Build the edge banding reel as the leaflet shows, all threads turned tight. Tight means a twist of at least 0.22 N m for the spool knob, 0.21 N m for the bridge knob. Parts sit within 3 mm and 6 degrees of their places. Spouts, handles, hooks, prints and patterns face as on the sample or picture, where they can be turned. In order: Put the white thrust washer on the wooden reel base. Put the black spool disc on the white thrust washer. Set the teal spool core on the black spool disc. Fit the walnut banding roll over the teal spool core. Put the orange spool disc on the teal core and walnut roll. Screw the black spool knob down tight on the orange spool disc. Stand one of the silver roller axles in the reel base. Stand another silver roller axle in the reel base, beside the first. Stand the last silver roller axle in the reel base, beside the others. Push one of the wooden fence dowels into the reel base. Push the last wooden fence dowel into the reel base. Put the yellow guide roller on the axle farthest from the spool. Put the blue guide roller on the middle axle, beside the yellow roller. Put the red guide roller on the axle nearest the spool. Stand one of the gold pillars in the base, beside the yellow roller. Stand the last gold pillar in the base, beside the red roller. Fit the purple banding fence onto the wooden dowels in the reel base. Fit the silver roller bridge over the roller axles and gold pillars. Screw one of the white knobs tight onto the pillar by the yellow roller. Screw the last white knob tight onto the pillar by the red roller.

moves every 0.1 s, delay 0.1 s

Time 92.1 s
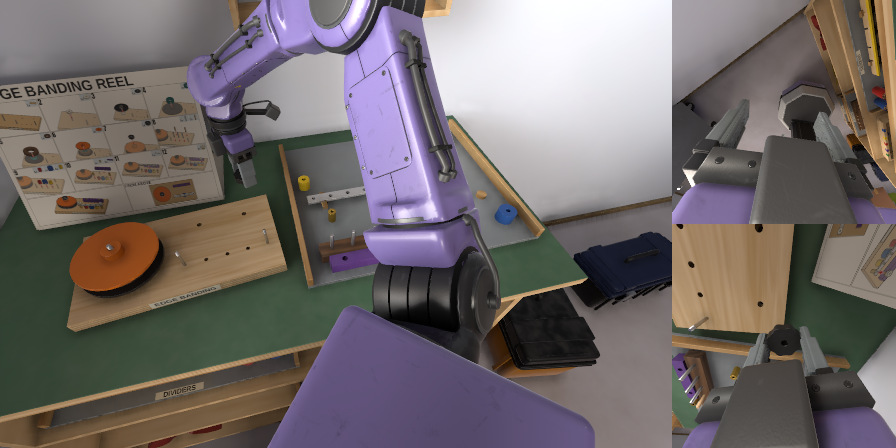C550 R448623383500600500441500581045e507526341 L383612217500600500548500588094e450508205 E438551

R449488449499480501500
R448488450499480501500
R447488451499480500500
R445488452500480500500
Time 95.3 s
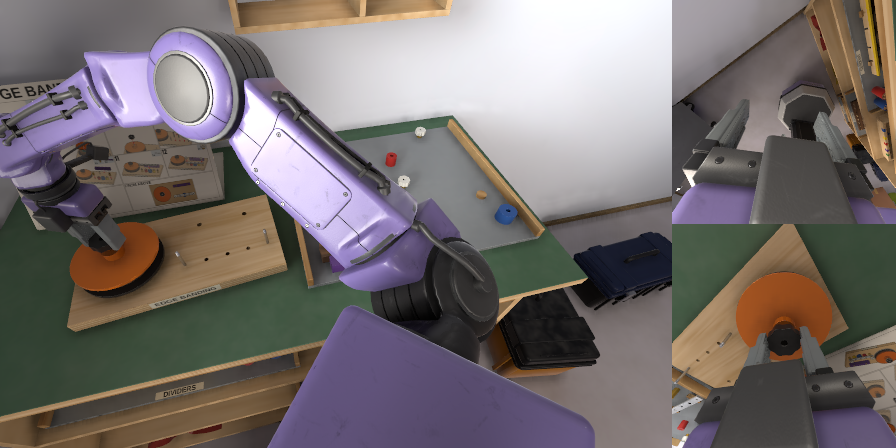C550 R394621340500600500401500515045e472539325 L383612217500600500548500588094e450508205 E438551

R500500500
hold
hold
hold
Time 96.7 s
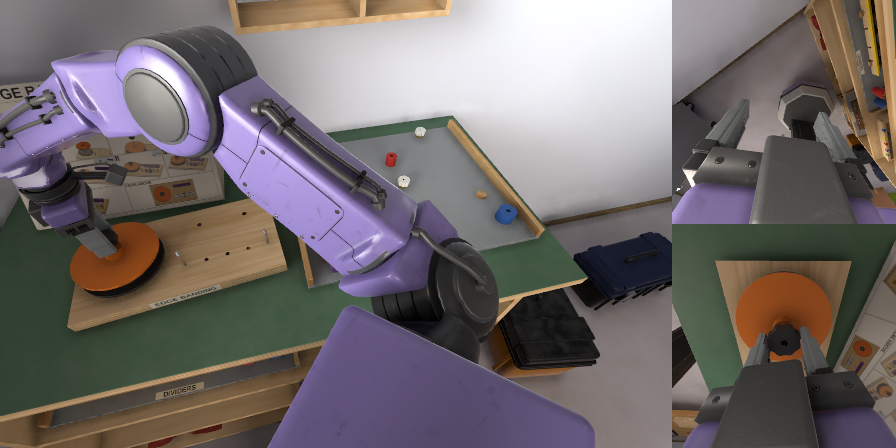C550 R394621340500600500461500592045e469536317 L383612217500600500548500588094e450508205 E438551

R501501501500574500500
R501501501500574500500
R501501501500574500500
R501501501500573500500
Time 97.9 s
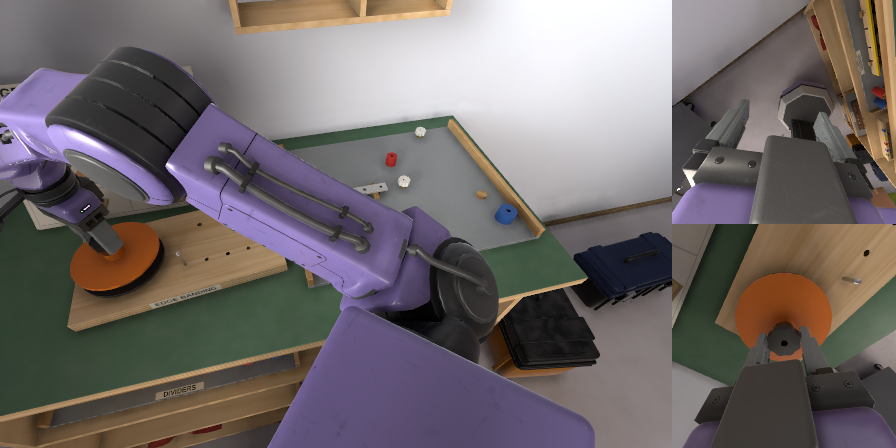C550 R394621339500600500586500450044e464536304 L383612217500600500548500588094e450508205 E438551

hold
hold
hold
hold
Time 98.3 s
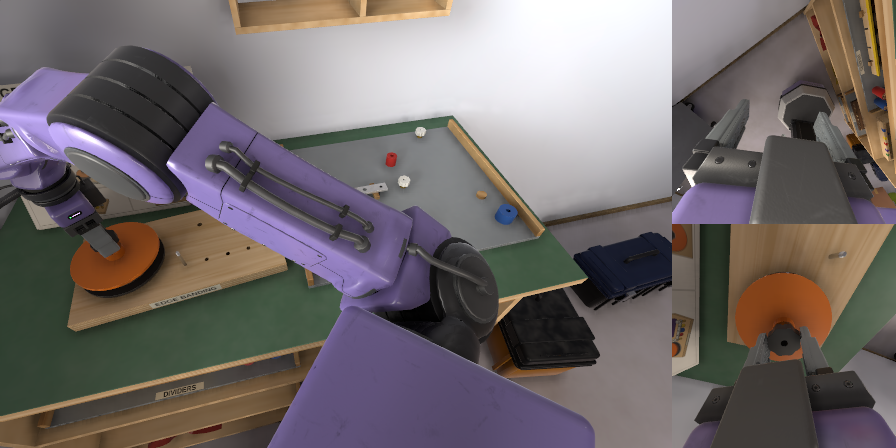C550 R394621339500600500571500430044e464536304 L383612217500600500548500588094e450508205 E438551

R501500500500500500500
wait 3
R501499500500500500500
hold
hold
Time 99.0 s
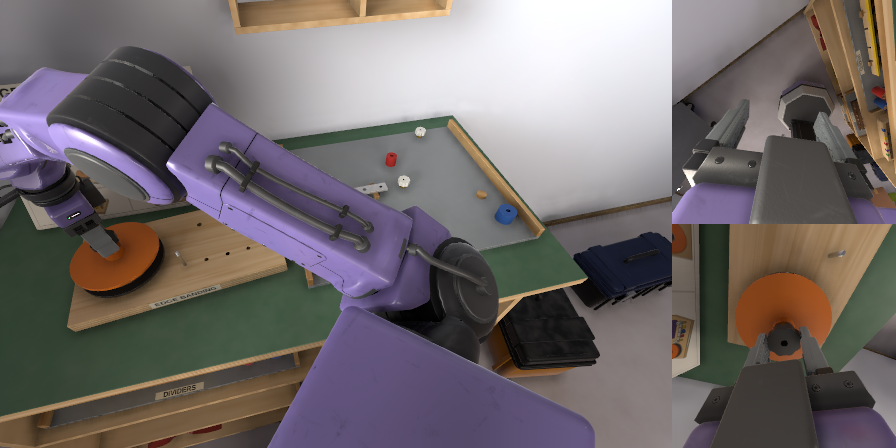C550 R394621339500600500570500429044e464536304 L383612217500600500548500588094e450508205 E438551

hold
R502500500500475500510
R503501501500452500509
R503501501500434500500
R501501501500428500500
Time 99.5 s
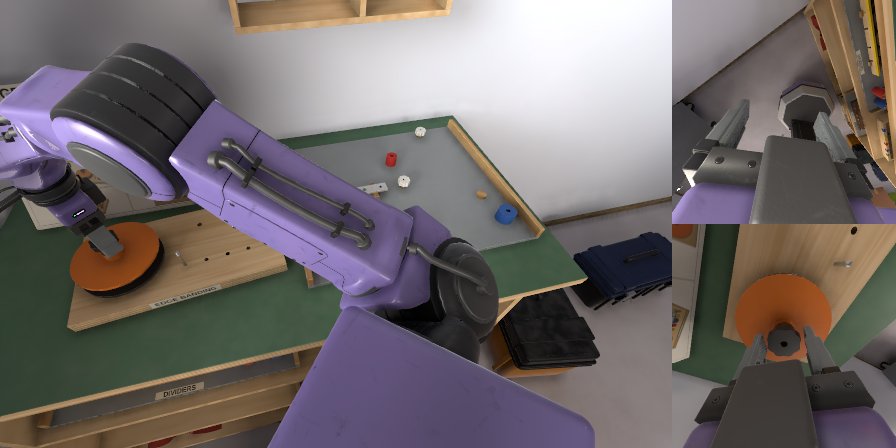C550 R394621339500600500584500445053e465536305 L383612217500600500548500588094e450508205 E438551

R500500500500427500500
R500500500500426500500
R500500501500426500500
R501500501500426500500
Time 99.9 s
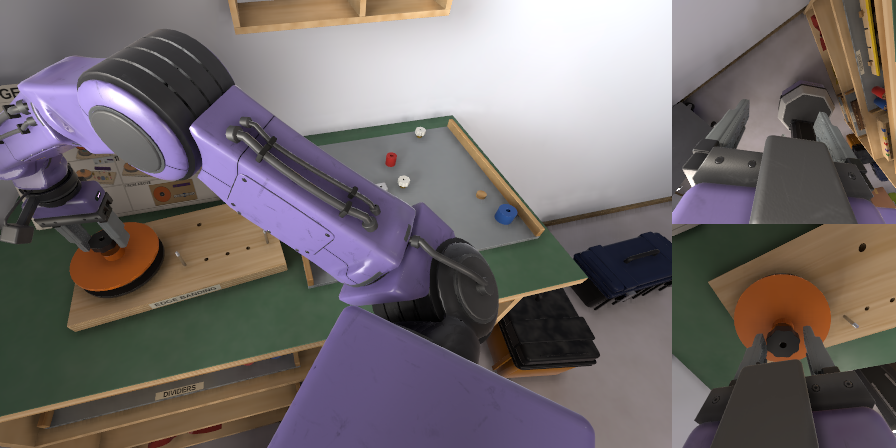C550 R394621339500600500597500524053e467535311 L383612217500600500548500588094e450508205 E438551

R500500501500426500500
R500500500500426500500
R500500500500427500500
R500499500500427500500
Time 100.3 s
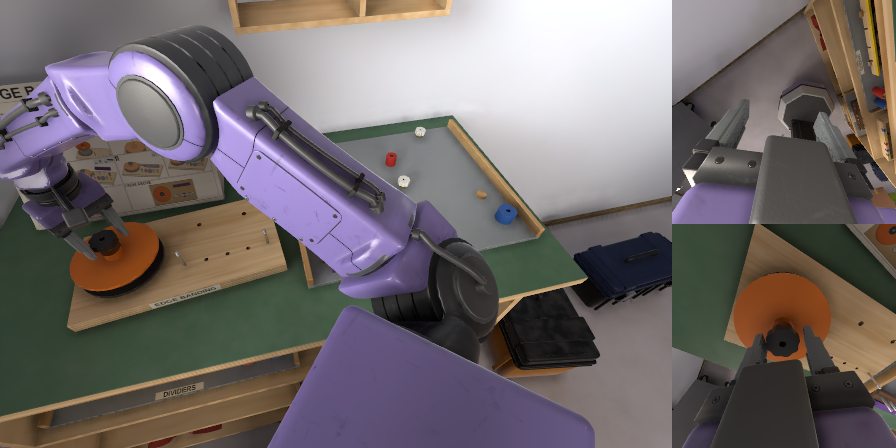C550 R394622340500600500547500588053e469536317 L383612217500600500548500588094e450508205 E438551

R499499501500427500500
R499500501500426500500
R499500500500426500500
R499500500500426500500
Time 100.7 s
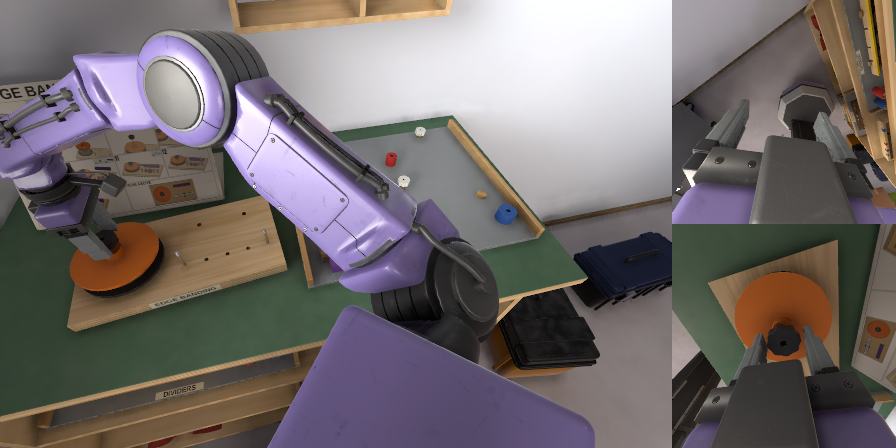C550 R394621340500600500466500594053e471538323 L383612217500600500548500588094e450508205 E438551

R500500500500426500500
R500500500500427500500e507513520
R500500500500427500500
R500500499500427500500
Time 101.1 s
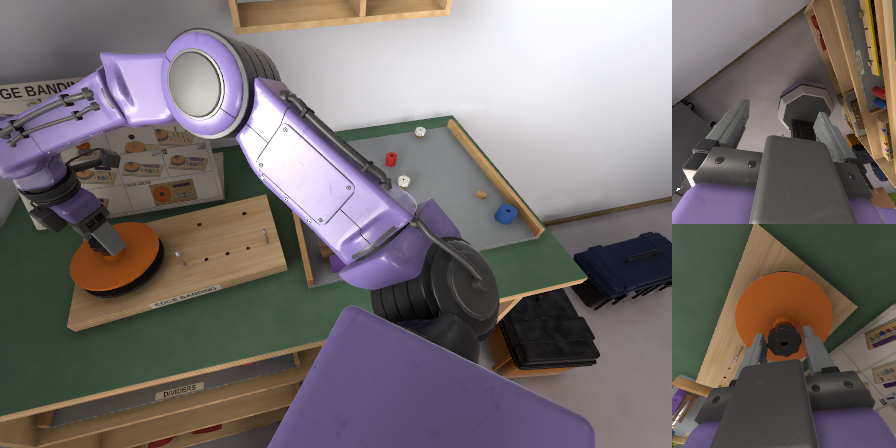C550 R394621340500600500407500537053e473541329 L383612217500600500548500588094e450508205 E438551

R499499500500426500500
R500500499500434500500
R500500500500473501500
R500500500500518501489
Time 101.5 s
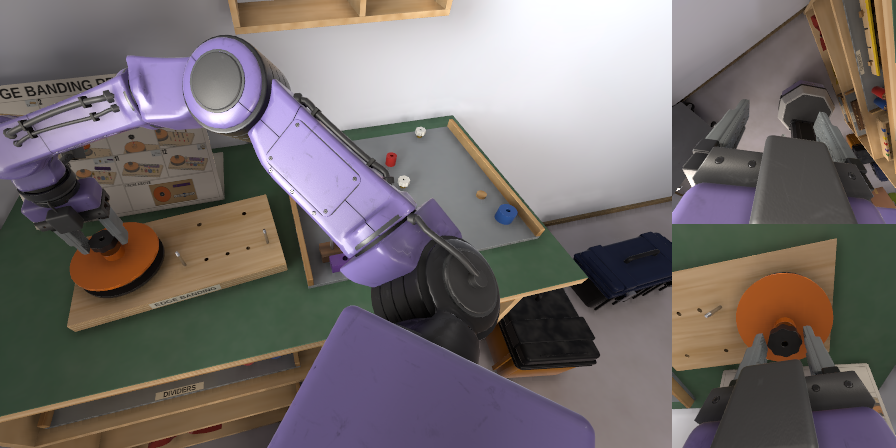C550 R394621340500600500409501458053e475546334 L383612217500600500548500588094e450508205 E438551

R500499501500552500500
R500499500500567500500
R501499500500572500500e496489487
R501499501500574500500
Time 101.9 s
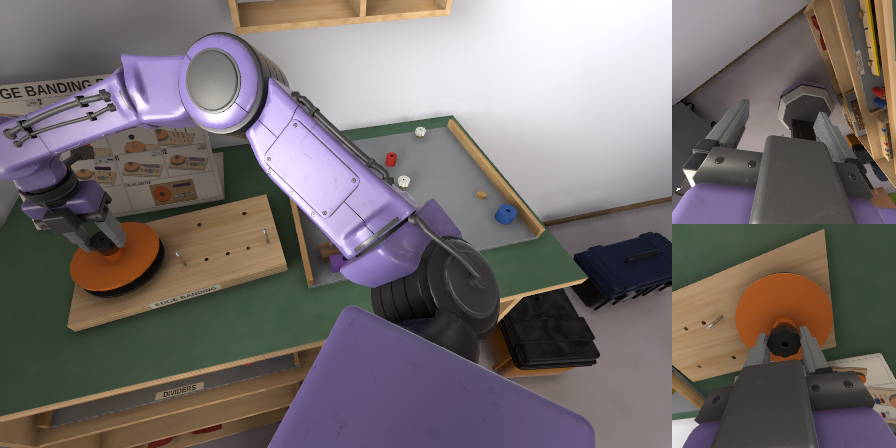C550 R394622340500600500400500491044e474544332 L383612217500600500548500588094e450508205 E438551

R501499501500574500500
R501499501500574500500
R501499501500574500500
R501499501500574500500
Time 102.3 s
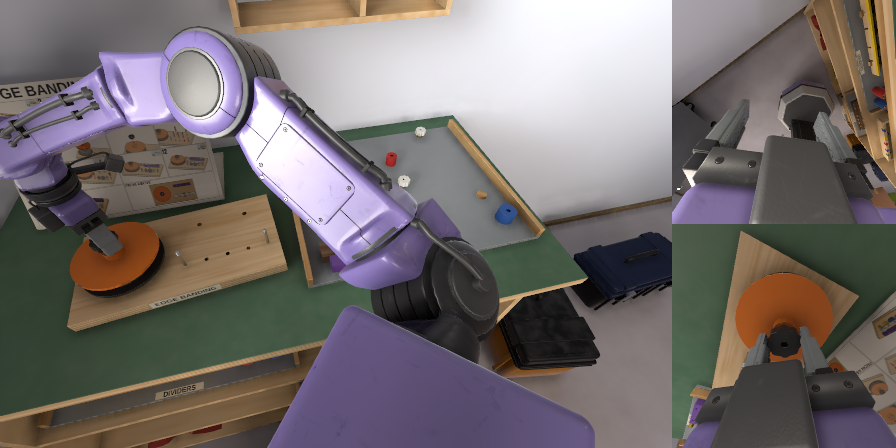C550 R394622340500600500427500568044e473540327 L383612217500600500548500588094e450508205 E438551

R501499501500574499500
R501499501500574499500
R501499501500574499500
R501499501501574500500
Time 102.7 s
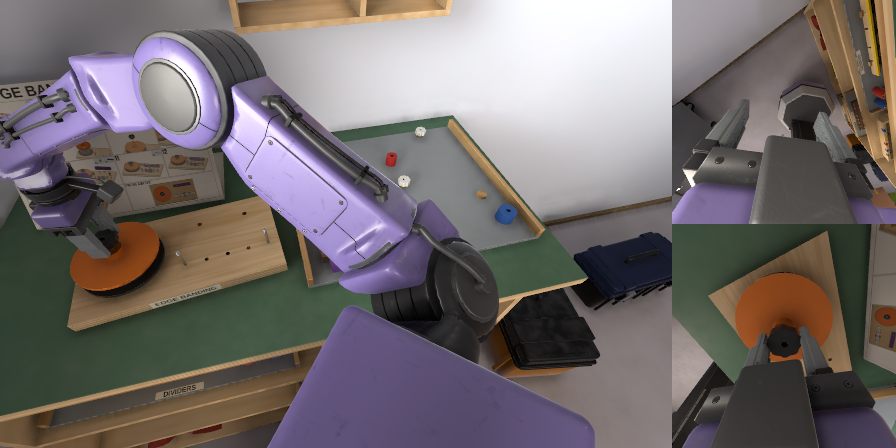C550 R394622340500600499501501600044e471537321 L383612217500600500548500588094e450508205 E438551

R501499501501574500500
R501499501501573500500
R501499501500573500500
R501499500500574500500
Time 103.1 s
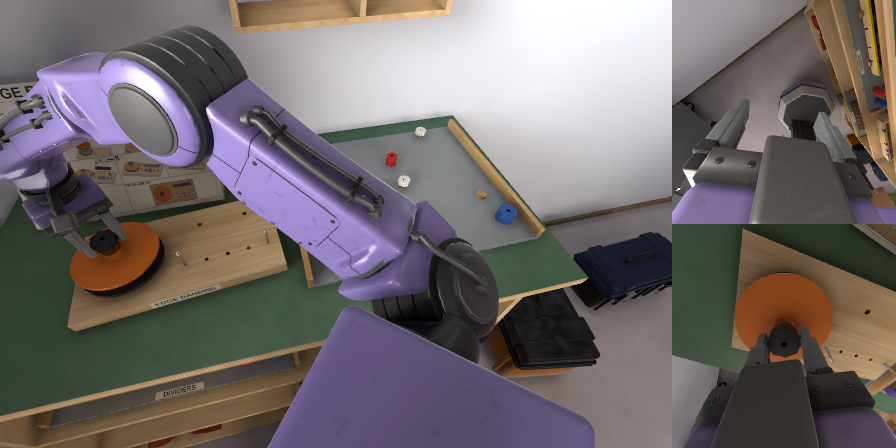C550 R394622339500600500575500566044e468536314 L383612217500600500548500588094e450508205 E438551

R501499500500574500500
R501499500500574500500
R501499500500574499500
R501499500500574499500
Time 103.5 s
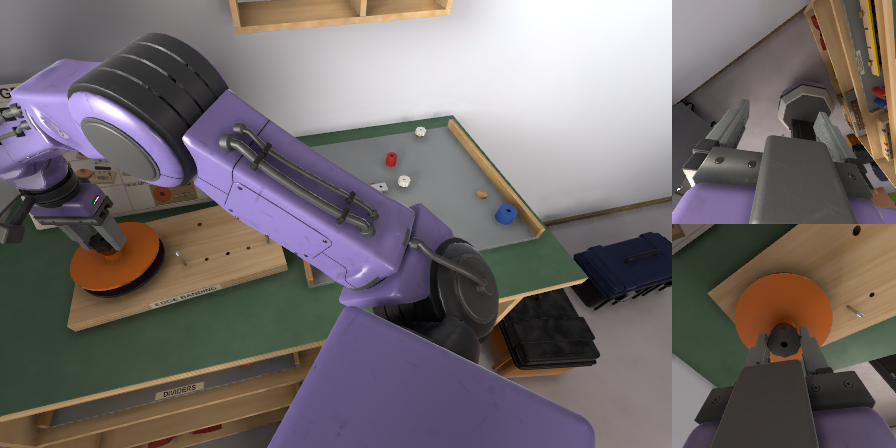C550 R394622339500600499599500488044e466536308 L383612217500600500548500588094e450508205 E438551

R501499500500574499500
R501500500501570500500
R501500500501550500500
R501500500501528500500
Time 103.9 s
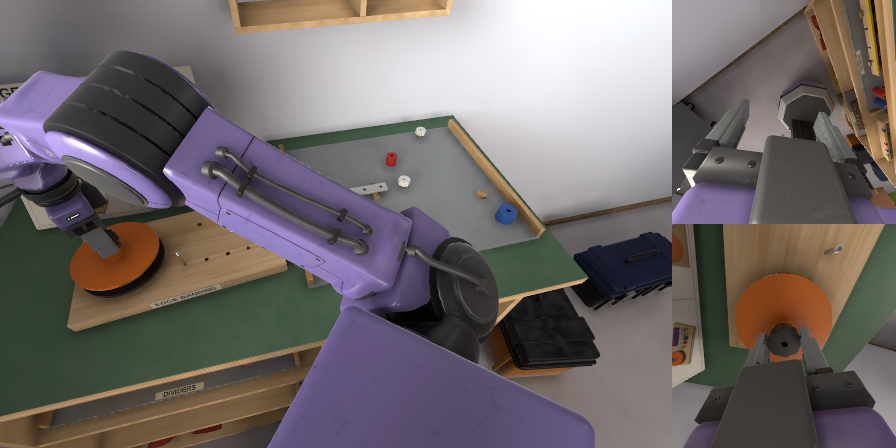C550 R394622339500600499558500419044e464537303 L383612217500600500548500588094e450508205 E438551

hold
hold
hold
hold
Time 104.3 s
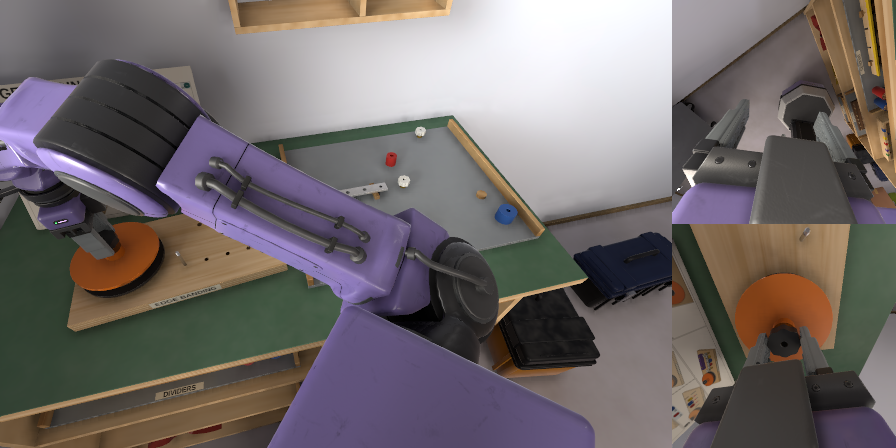C550 R394622339500600500536500407044e463537301 L383612217500600500548500588094e450508205 E438551

R502500500500476499509e504497511
R502500500500453500500
R501499500500435500500e509494522
R501499500500429500500
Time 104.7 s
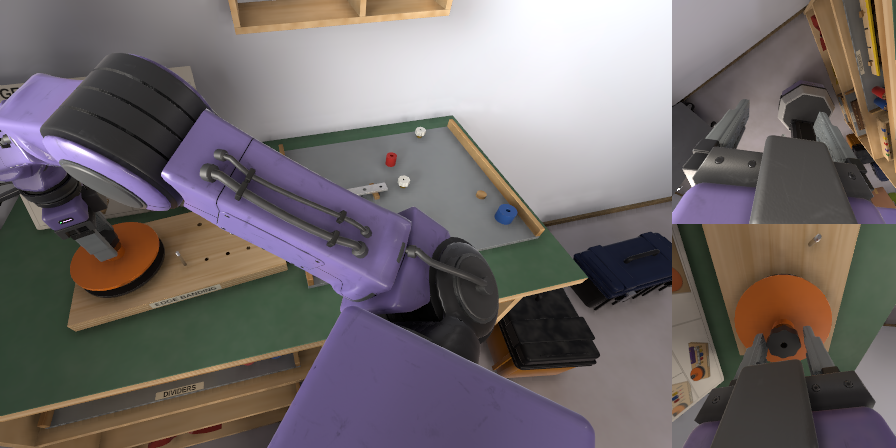C550 R394622339500600500555500416053e464537304 L383612217500600500548500588094e450508205 E438551

R500500500500427500500
R500500500500426500500
R500500500500426500500
R500499501500426500500
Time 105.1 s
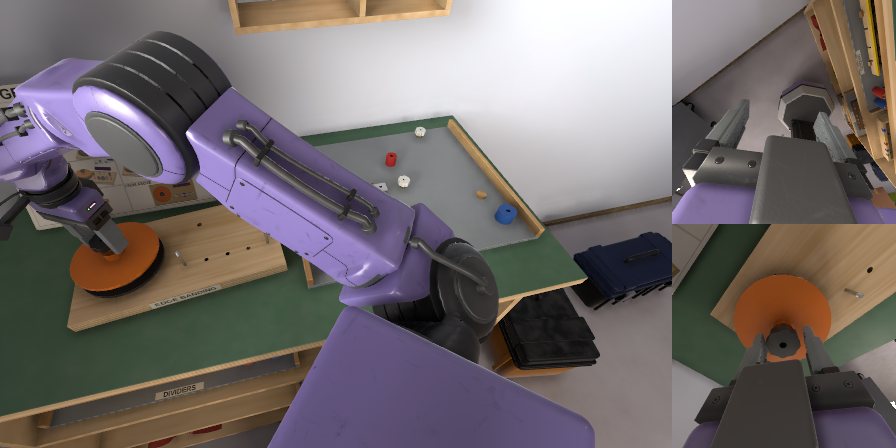C550 R394622339500600500598500482053e466536310 L383612217500600500548500588094e450508205 E438551

R501500501500427500500
R500500501500427500500
R500500500500426500500
R500500500500426500500
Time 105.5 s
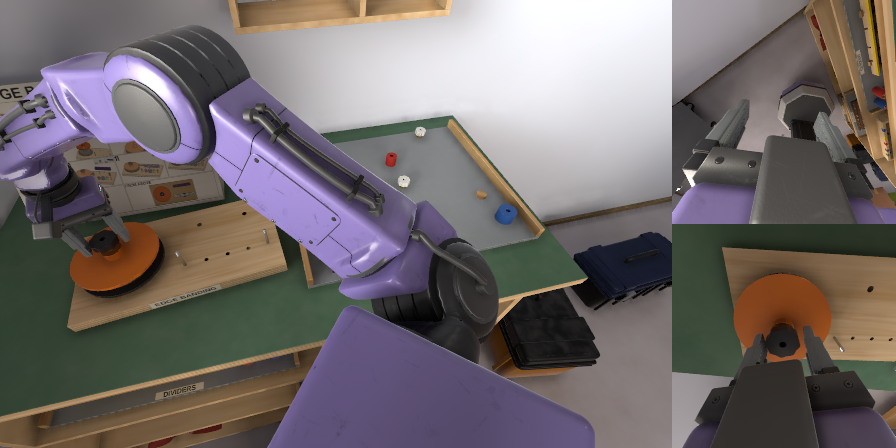C550 R394622340500600500579500561053e469536316 L383612217500600500548500588094e450508205 E438551

R500499500500426500500
R500500501500426500500
R500500501500427500500
R500500501500427500500
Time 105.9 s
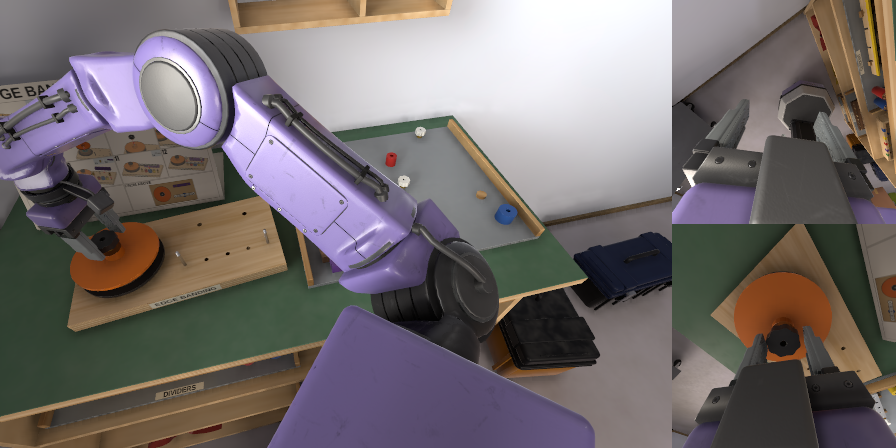C550 R394622340500600500507500600053e471538322 L383612217500600500548500588094e450508205 E438551

R499499500500427500500
R499500500500426500500
R499500500500426500500
R499500500500426500500
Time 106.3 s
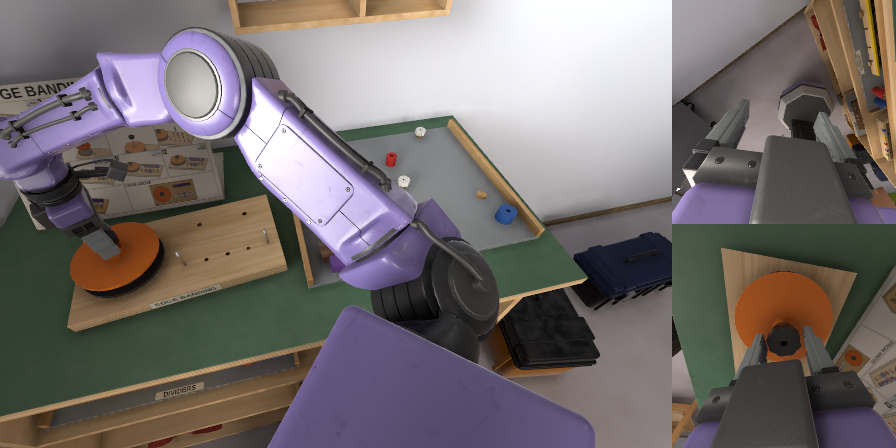C550 R394622340500600500431500572053e473541328 L383612217500600500548500588094e450508205 E438551

R500500500500426500500
R500500499500427500500
R500500499500427500500e506515516
R500499499500434500500
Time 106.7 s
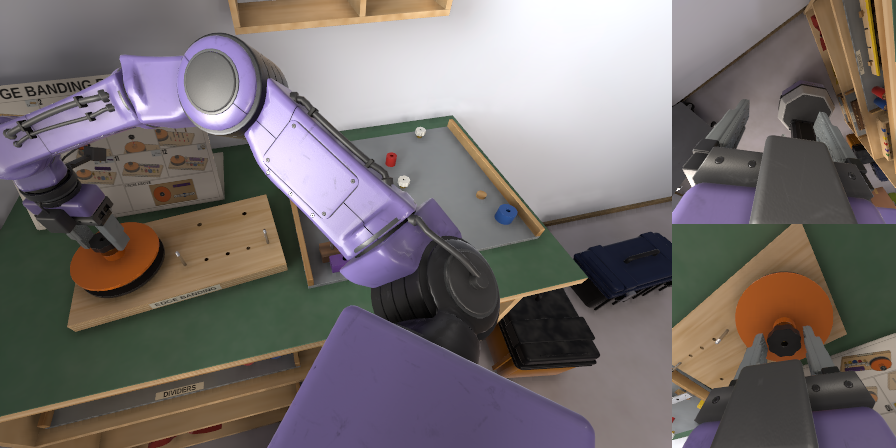C550 R394622340500600500400500496053e474544332 L383612217500600500548500588094e450508205 E438551

R500500500500473501500
R500500501500518501489
R500500500500552500500
R500499500500567500500
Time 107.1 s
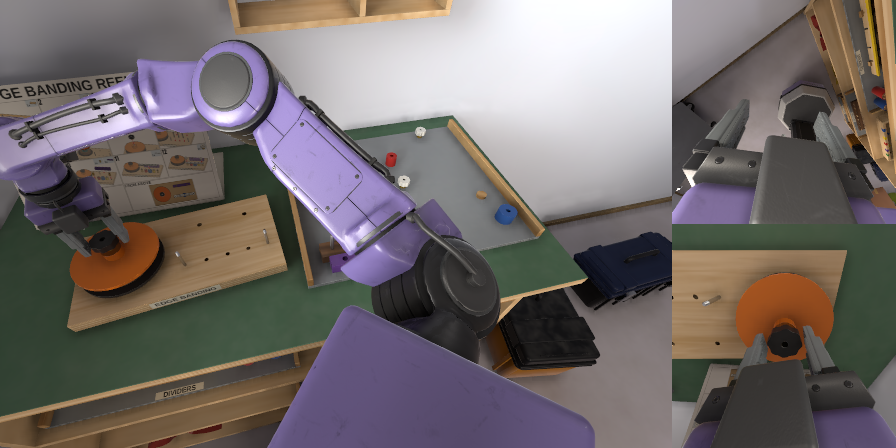C550 R394622340500600500410500456049e475547335 L383612217500600500548500588094e450508205 E438551

R500499500500572500500
R500499501500573500500
R501499501500574500500e495489485
R501499501500574500500
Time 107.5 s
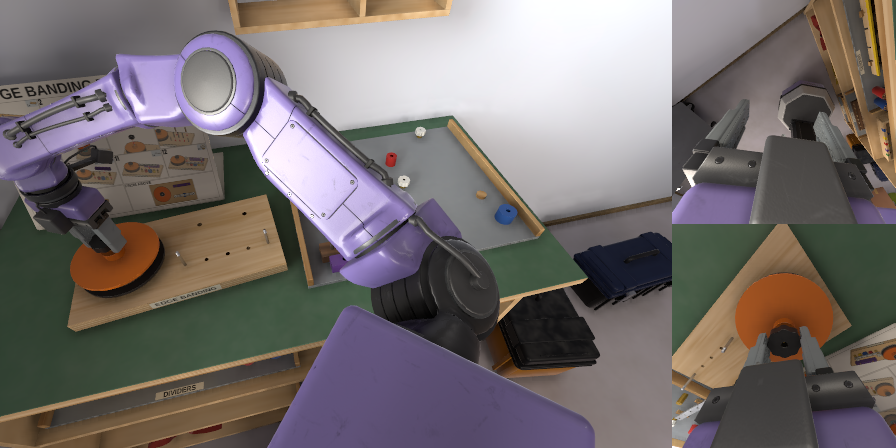C550 R394622340500600500405500532044e474543330 L383612217500600500548500588094e450508205 E438551

R501499501500574500500
R501499501500574500500
R501499501500574499500
R501499501500574499500
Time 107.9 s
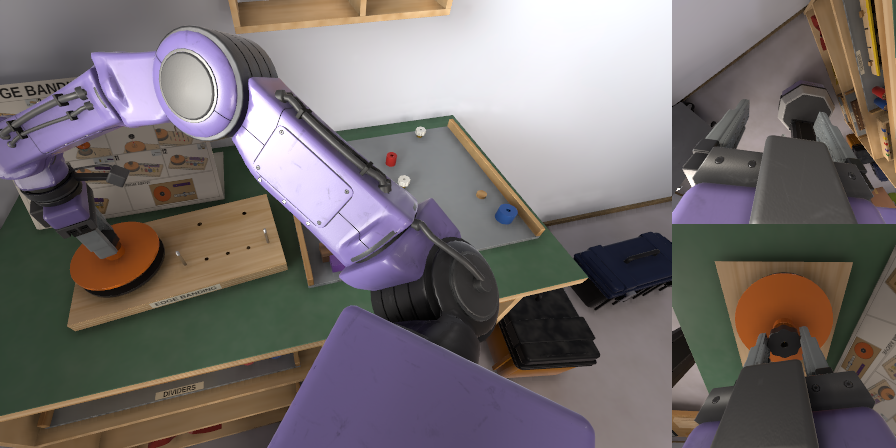C550 R394622340499600500460500592044e472539325 L383612217500600500548500588094e450508205 E438551

R501499501500574499500
R501499501501574500500
R501499500501574500500e493495483
R501499500500574500500
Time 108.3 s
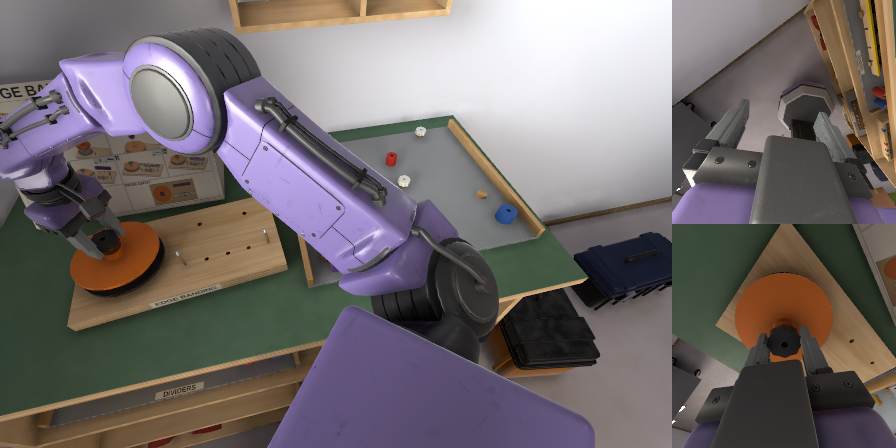C550 R394622340500600499542501591044e470537318 L383612217500600500548500588094e450508205 E438551

R501499500500574500500
R501499500500573500500
R501499500500573500500
R501499500500574499500
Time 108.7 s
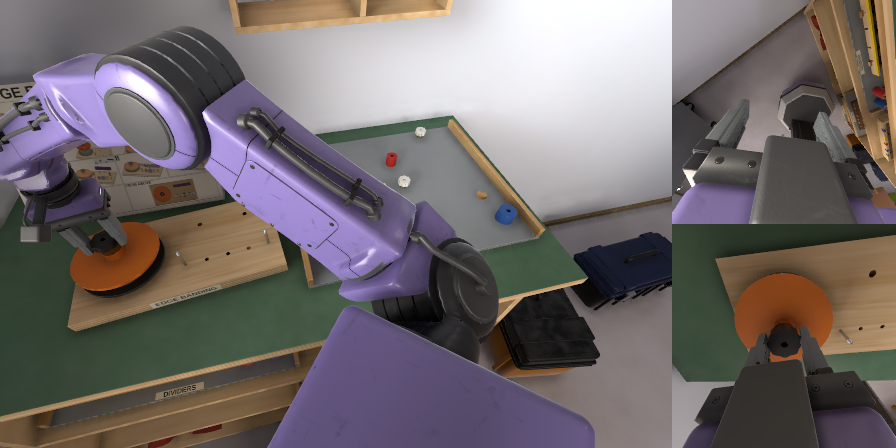C550 R394622339500600500596500529044e468536313 L383612217500600500548500588094e450508205 E438551

R501499500500574499500
R501499500500574500500
R501500500501573500500
R501500500501570500500
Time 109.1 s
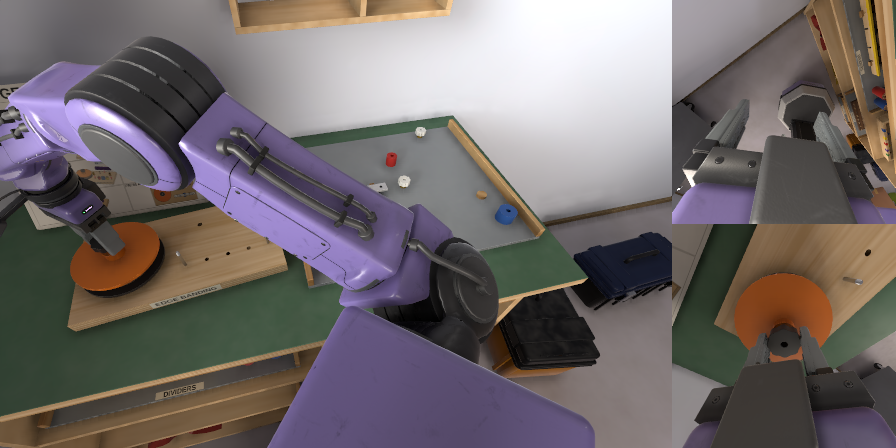C550 R394622339500600499586500449044e465536307 L383612217500600500548500588094e450508205 E438551

R501499500500551499500
hold
hold
hold
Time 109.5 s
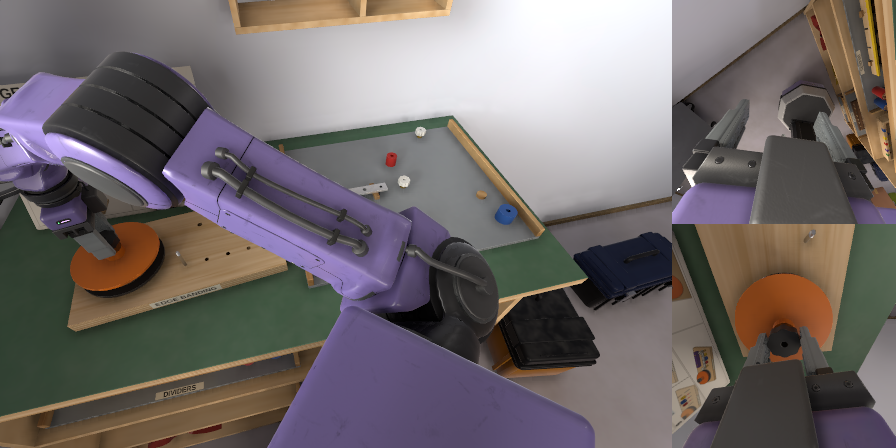C550 R394622339500600500539500408044e464537303 L383612217500600500548500588094e450508205 E438551

hold
hold
R501500500500477500509
R502500500500453500500
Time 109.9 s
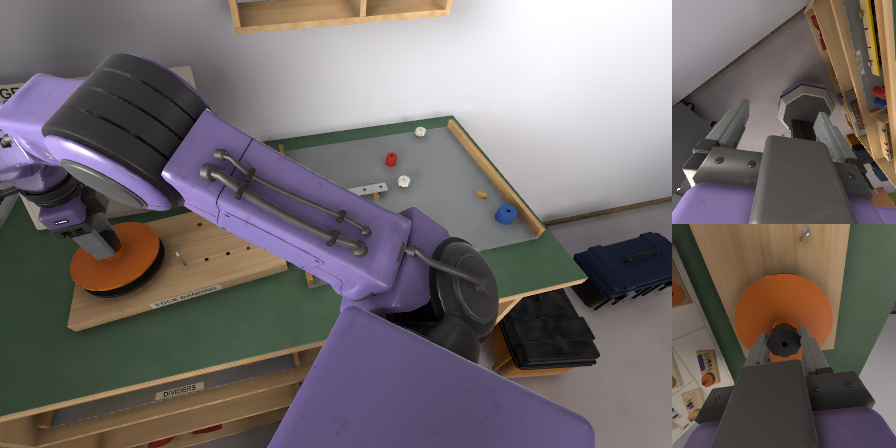C550 R394622339500600500537500407044e464537303 L383612217500600500548500588094e450508205 E438551

R502500500500435500500
R501500500500429500500
R500500500500427500500
R500500500500426500500
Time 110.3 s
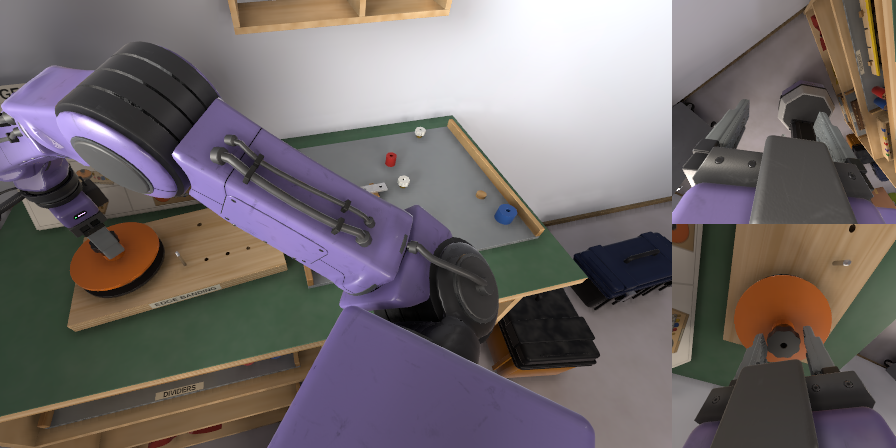C550 R394622340500600500583500444053e465536306 L383612217500600500548500588094e450508205 E438551

R500499500500426500500
R501499500500426500500
R501500500500427500500
R500500500500427500500
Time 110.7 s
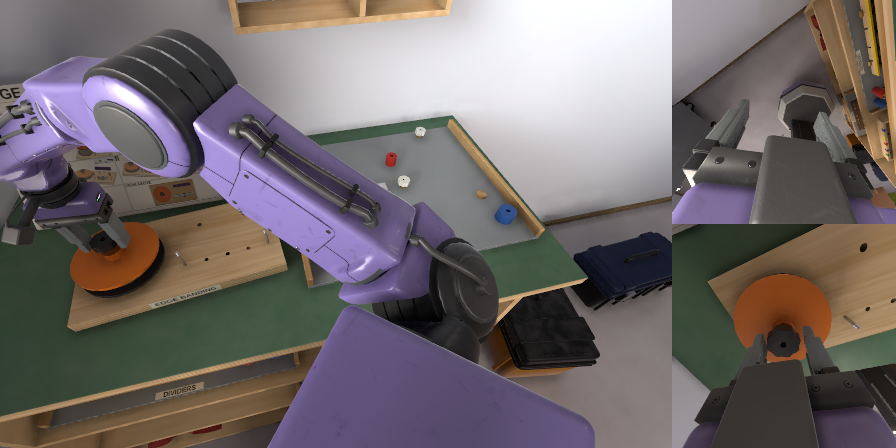C550 R394622340500600500597500524053e467536312 L383612217500600500548500588094e450508205 E438551

R500500501500426500500
R500500501500426500500
R500500501500426500500
R500500500500427500500
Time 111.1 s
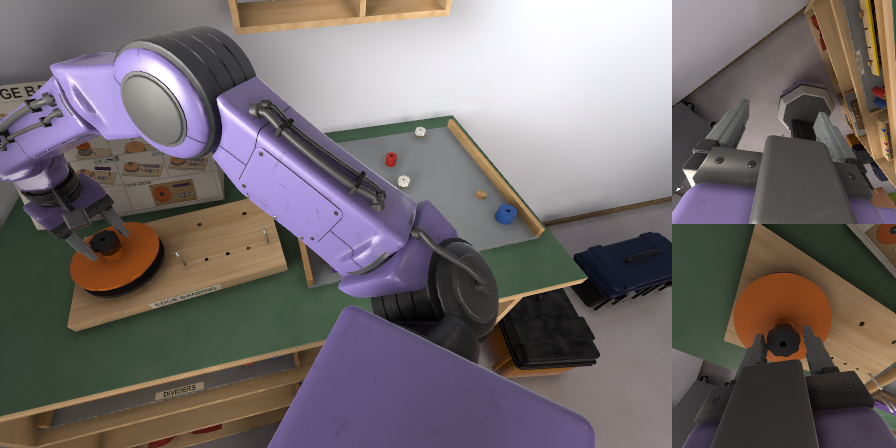C550 R394622340500600500547500588053e470536318 L383612217500600500548500588094e450508205 E438551

R499500500500427500500
R499500500500426500500
R499500500500426500500e507512521
R499499500500426500500
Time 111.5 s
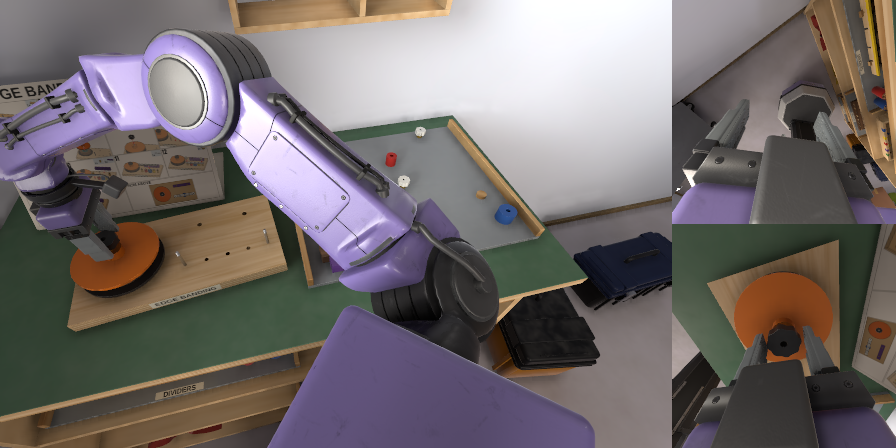C550 R394622340500600500466500594053e472539324 L383612217500600500548500588094e450508205 E438551

R500500500500427500500
R499499500500427500500
R500500500500427500500
R500499500500426500500
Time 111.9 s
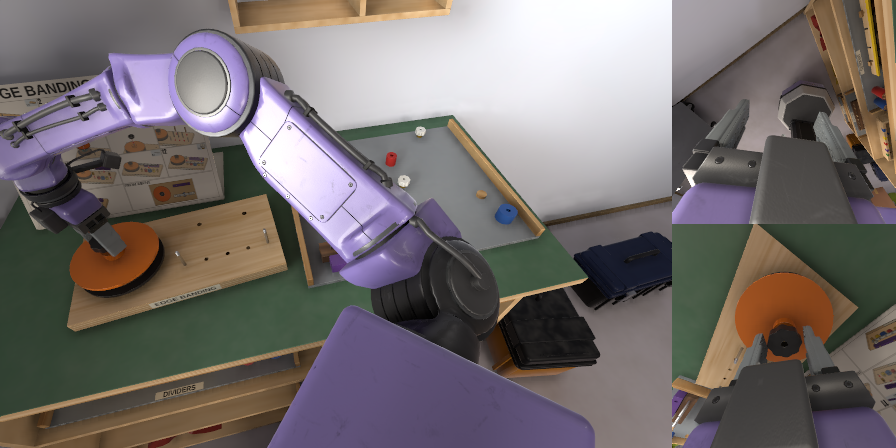C550 R394622340500600500407500538053e474542330 L383612217500600500548500588094e450508205 E438551

R500500500500426500500
R500500500500434500500
R500500500500473500500e502507507
R500500500500518500489
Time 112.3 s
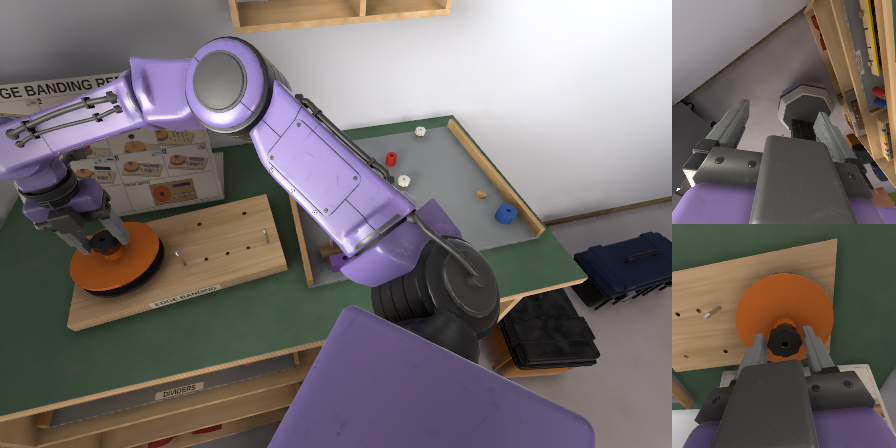C550 R394622340500600500409500458053e475546334 L383612217500600500548500588094e450508205 E438551

R500500500500552500500
R500500500500567500500
R500500500500572500500
R500500501500573500500
